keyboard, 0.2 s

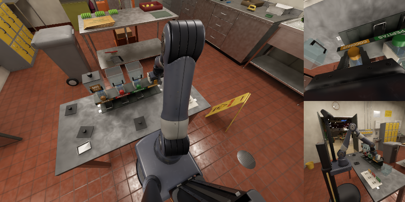R 25 582 580, -13 95 27, -91 -1 -42, 34. Base. Head -24 56. Camera 751, 0 83 56, 100 0 0

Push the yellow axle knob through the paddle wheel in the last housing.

> a4 f2 w9 x10
